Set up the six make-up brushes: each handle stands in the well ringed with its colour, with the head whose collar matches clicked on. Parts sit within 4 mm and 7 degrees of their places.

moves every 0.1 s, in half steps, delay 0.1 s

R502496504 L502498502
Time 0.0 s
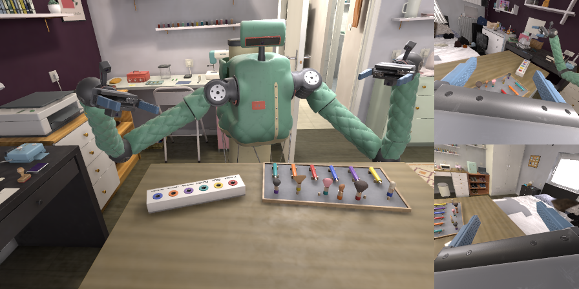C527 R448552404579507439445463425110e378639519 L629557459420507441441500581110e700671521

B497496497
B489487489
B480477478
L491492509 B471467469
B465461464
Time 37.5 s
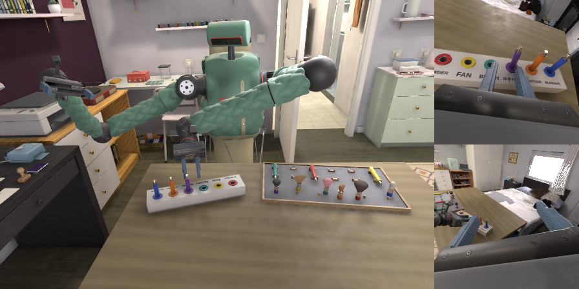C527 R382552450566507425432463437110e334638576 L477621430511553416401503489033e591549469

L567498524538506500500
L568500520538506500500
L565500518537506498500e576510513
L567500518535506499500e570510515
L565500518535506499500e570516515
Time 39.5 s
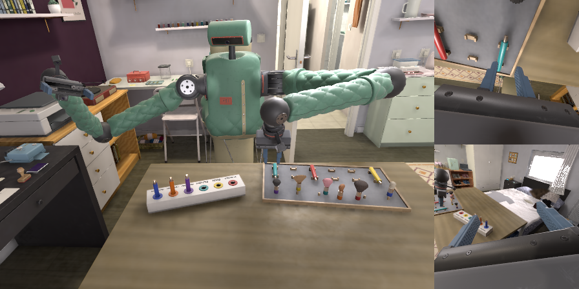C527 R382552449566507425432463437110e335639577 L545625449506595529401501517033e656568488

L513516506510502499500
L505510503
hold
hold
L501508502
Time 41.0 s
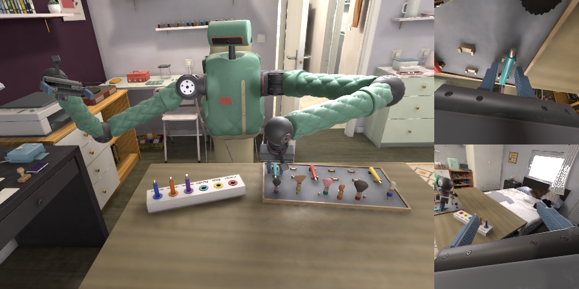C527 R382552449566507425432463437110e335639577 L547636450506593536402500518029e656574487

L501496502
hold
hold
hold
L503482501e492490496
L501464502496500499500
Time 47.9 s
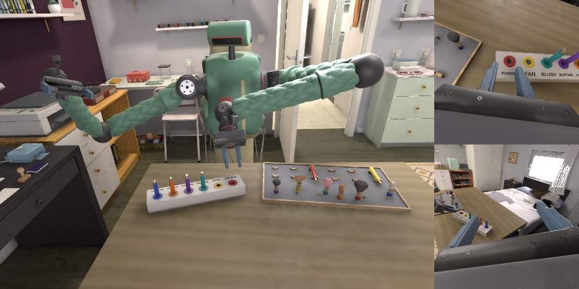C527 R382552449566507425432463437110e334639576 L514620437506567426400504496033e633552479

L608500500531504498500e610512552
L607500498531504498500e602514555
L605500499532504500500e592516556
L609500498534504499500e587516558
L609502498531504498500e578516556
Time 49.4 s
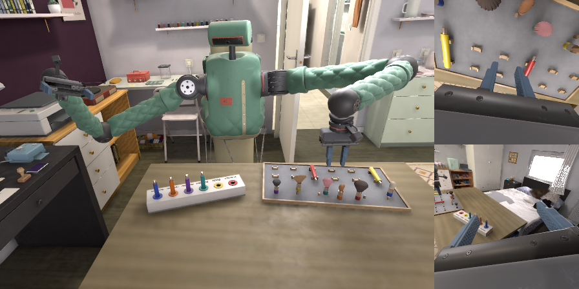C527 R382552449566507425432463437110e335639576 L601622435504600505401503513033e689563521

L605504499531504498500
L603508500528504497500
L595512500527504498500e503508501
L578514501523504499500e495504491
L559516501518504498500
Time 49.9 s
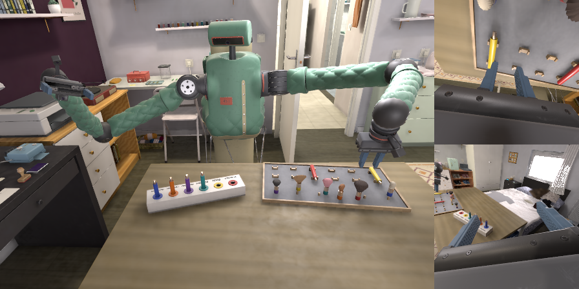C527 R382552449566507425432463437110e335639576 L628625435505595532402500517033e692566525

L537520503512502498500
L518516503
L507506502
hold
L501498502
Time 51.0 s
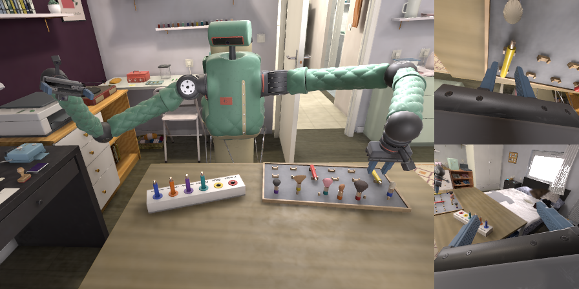C527 R382552449566507425432463437110e335639576 L631633435506593535402500518033e692570524

L503520501500498500500
L503512501
L501506502
hold
hold
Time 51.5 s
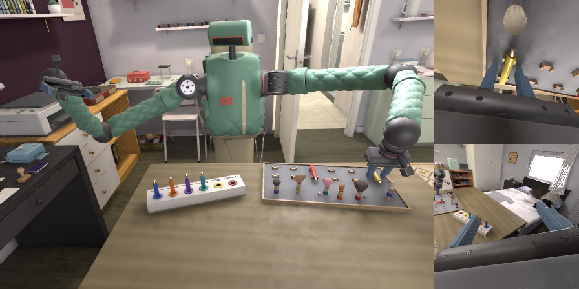C527 R382552449566507425432463437110e335639576 L631636435506593535401500517033e692571524

L501498504500500500467
hold
L503498501
hold
hold
hold
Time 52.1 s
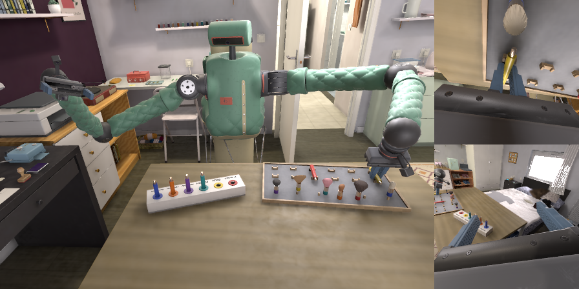C527 R382552449566507425432463437110e335639576 L631636435506593535401500517013e692571524

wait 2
L501480502
L498460501498500501500
L478440499487498500500e496478499
L452432495475496500500e497472503
L422440492466496501500e492476494
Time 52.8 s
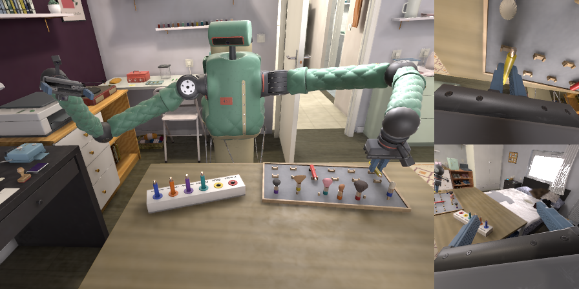C527 R382552449566507425432463437110e335639576 L626625434506596527401502516012e692567526

L402456490465494501500e484480482
L394474491465494501500e479482475
L391480490465494501500e475482470
L389486490463494502500e471486463
L392488492463494502500e468488460
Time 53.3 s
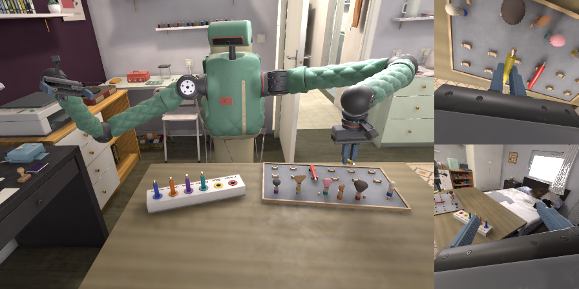C527 R382552449566507425432463437110e335639576 L597618431506600493401506509012e687561520

L390490492465496501500e462486454
L387490491463496502500e453482448
L391492490463494502500e448482446
L389490490463494502500e440482440
L392490492465494501500e432484436
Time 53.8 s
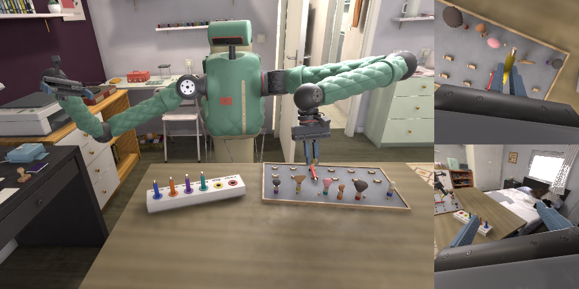C527 R382552449566507425432463437110e335639576 L566616428506592460400507501012e675556508

L390488492465494501500e423482433
L391488494465496501500e417482433
L390486492463496502500e405484430
L392488493463494502500e399490430
L391488494463494502500e388494430
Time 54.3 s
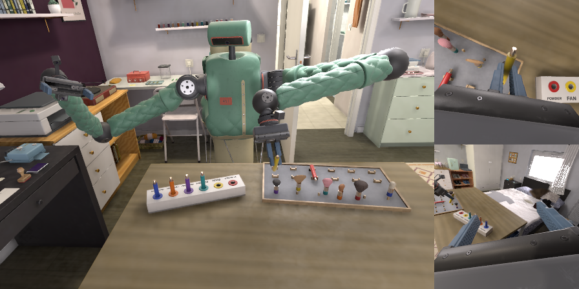C527 R382552449566507425432463437110e334639576 L536613425508573432400505494012e653550490

L391488494462494500500e383496431
L391488494464494499500e376498436
L395492495465494501500e374502443
L400496497465496501500e372508450
L411502498468496500500e382512457
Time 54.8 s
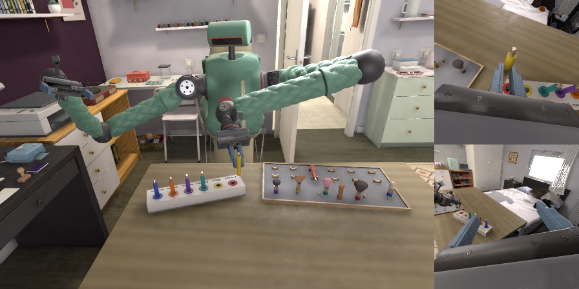C527 R382552449566507425432463437110e334639576 L506611423512547413401502487012e620548475

L428508499475496500500e403516467
L456510500485498501500e432518478
L477512501e464518487
L492508503498500501500e480514492
L501502502
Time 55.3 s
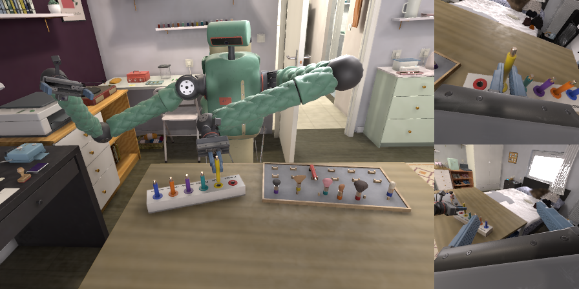C527 R382552449566507425432463437110e334639576 L494615423514536408401500485012e605551470

hold
hold
L503506501
L503516501
L503520501
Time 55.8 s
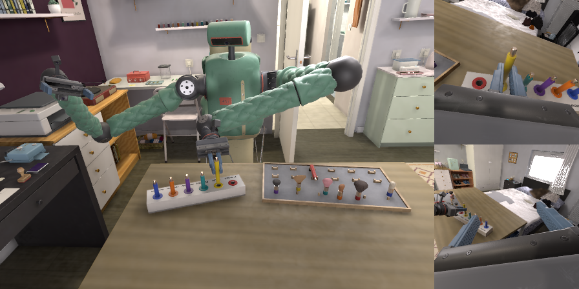C527 R382552450566507425432463437110e334639576 L494617423514536408401500485012e605553470

L503520501
L501520504
L501524502
L502526499e489518493
L503520501
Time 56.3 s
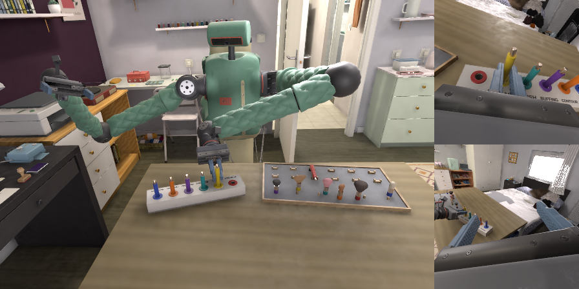C527 R382552449566507425432463437110e334639576 L494623423514536408401500485012e604556469

L503518501
L503516501
L503508501
hold
hold
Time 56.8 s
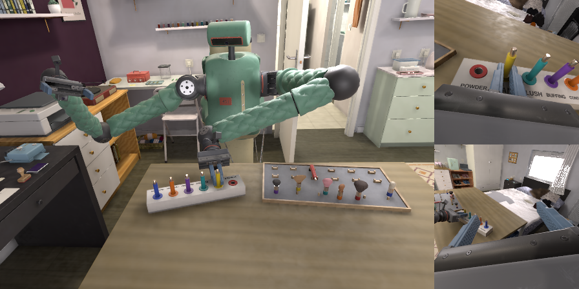C527 R382552449566507425432463437110e334639576 L495627423514536408401500485012e603558468

L501498502500500500521
hold
hold
hold
L501496504
L501488515e491494499
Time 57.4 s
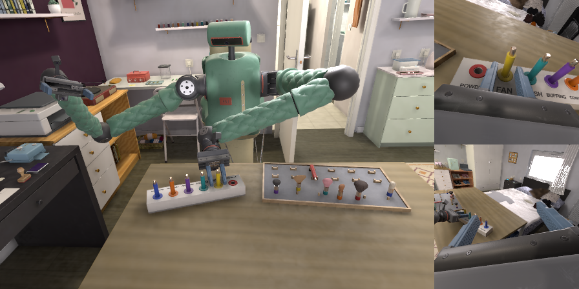C527 R382552449566507425432463437110e334639576 L494627423514536408401500485033e603558468

L501478529502500499500e485466505
L514472542511502501500e499444515
L530472547522504501500e532452521
L551476538530504501500
L564488527534504499500
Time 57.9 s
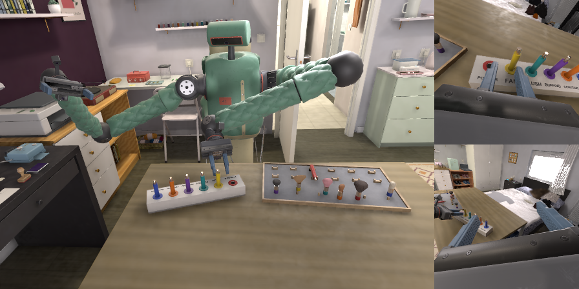C527 R382552450566507425432463437110e334639576 L500621432512548413401502487033e610547473

L574496520538506500500
L574498513538506500500e592504531
L573500512538506500500e585504533
L573500510537506498500e583508534
L575500509535506499500e576514534
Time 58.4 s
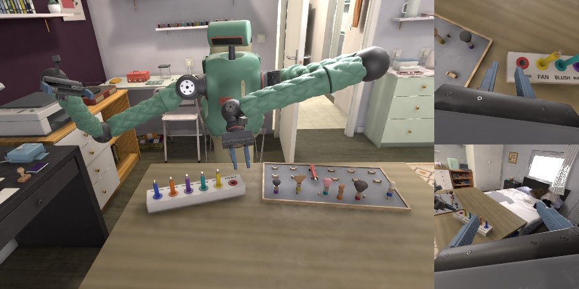C527 R382552450566507425432463437110e334639576 L519621436508575434400506495033e637547482

L575500509536506501500e573514535
L575500509538506500500e568516534
L575500509538506500500e561518532
L575500511538506500500
L577498510537506498500
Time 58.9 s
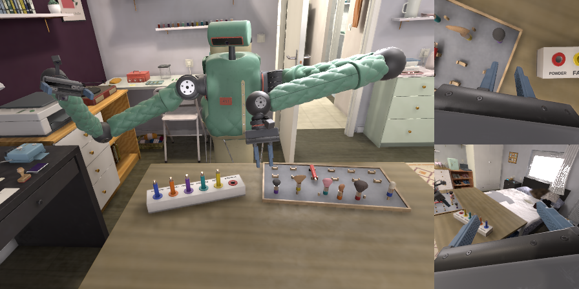C527 R382552449566507425432463437110e334639576 L542622439505594467400506504033e657551493

L573498512535506499500
L573496512535506499500
L575496511537506498500e532516521
L577496510537506498500e527516518
L575498511535504499500e524518515
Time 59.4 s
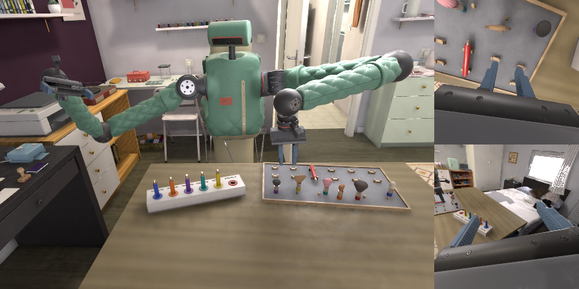C527 R382552449566507425432463437110e335639576 L562622441505600500401505511033e669555501

L573500512535504499500e521520512
L571502510535506499500e515520508
L567508512534506499500e509520503
L556516509529504499500
L542520507523504499500
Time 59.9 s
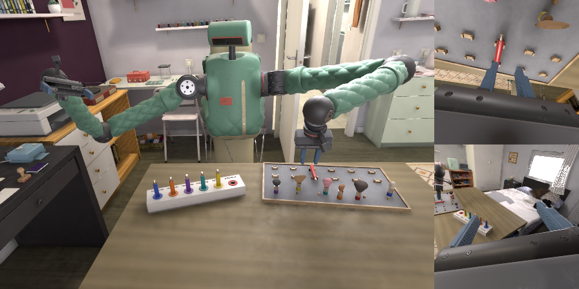C527 R382552449566507425432463437110e335639576 L578624443505596528401501516033e674560505

L525522506516502499500
L512518504508502499500
L505510503
L503500501500500500500
hold
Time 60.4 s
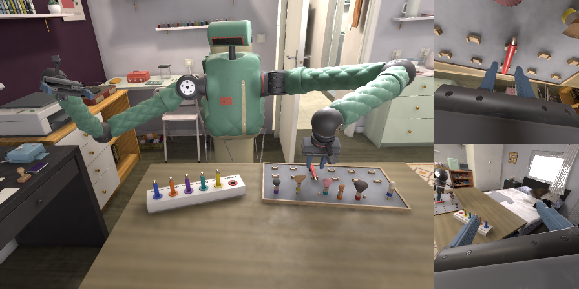C527 R382552449566507425432463437110e335639576 L581628444506593535402500518033e675563505

hold
L501508502
L501518502
L501524502
L501526502
L501522502
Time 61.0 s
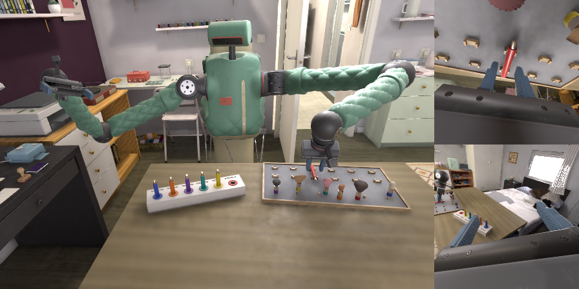C527 R382552449566507425432463437110e335639576 L581632444506593535402500518033e675565504

L501514502
L501506502
hold
hold
L503498501500500500467
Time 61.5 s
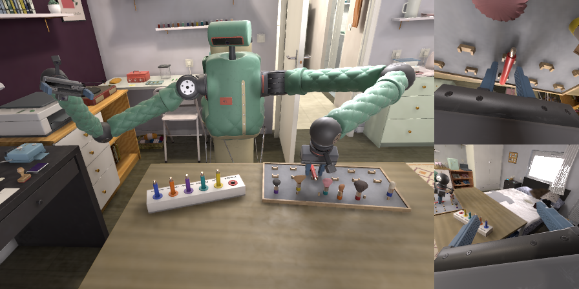C527 R382552449566507425432463437110e335639576 L581636444506593535402500518033e675566504

hold
hold
hold
hold
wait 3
L501480502
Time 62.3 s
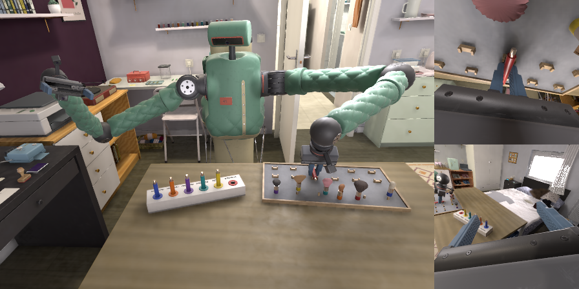C527 R382552449566507425432463437110e335639576 L581636444507593535402500518012e674566504

L500462500498498501500
L495452497487496500500
L486450496477496499500e497474505
L470452491468494500500e495468504
L456458487464494499500e485470494
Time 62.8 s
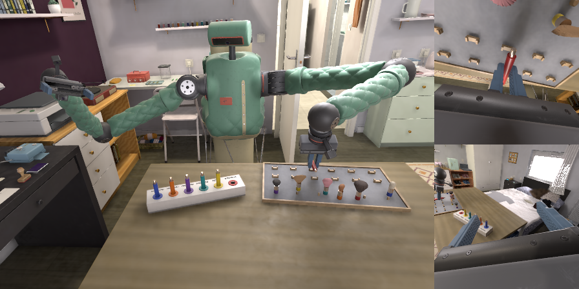C527 R382552450566507425432463437110e335639576 L577624442506598521401503514012e675560506

L447468486462494500500e479474488
L441474486462494500500
L440478484463492502500
L440482484465492501500
L441484486464494499500
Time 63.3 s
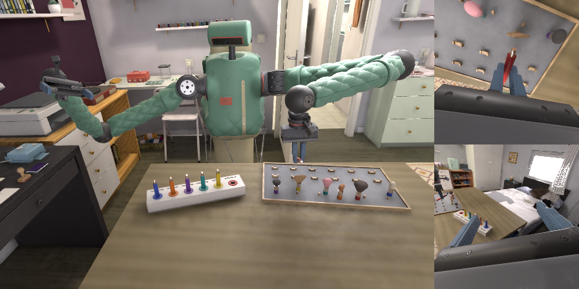C527 R382552449566507425432463437110e334639576 L561618438506599487400507506012e670554503

L439484487462494500500
L439486487462494500500e456478470
L441488486462494500500e451478468
L441488486465494501500e446482465
L441490486465492501500
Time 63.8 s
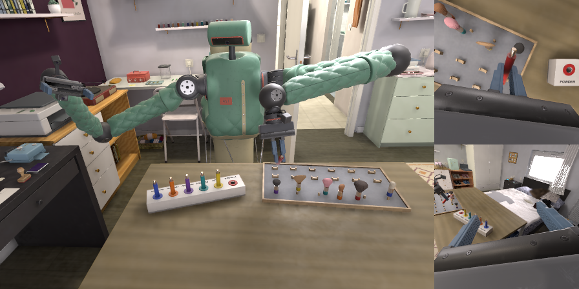C527 R382552449566507425432463437110e335639576 L544615433508589455400508497012e659547496

L439488487462492500500
L439488488462494500500
L441488488464494499500
L439490487464494499500e419490457
L437490489462494500500e412490457
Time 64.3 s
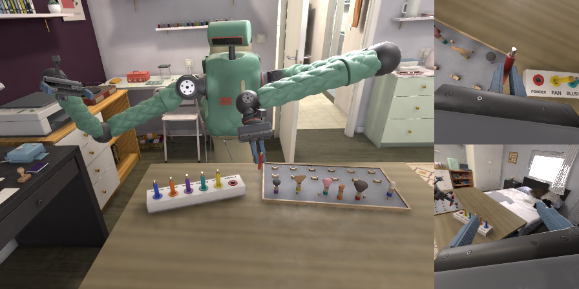C527 R382552449566507425432463437110e334639576 L527613429512569428401506488012e641544486

L439490488462492500500e408498457
L442492490464492499500e410504458
L444496491464494499500e409508461
L456500494470496499500e422510469
L465504495477496499500e432512474
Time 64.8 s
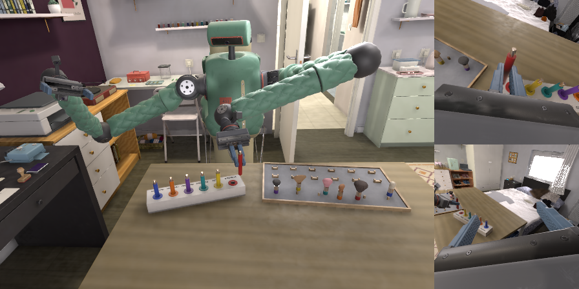C527 R382552449566507425432463437110e334639576 L511612426518542411402501481012e619543477

L476508497485498501500
L485512501
L494508502498500501500
hold
hold
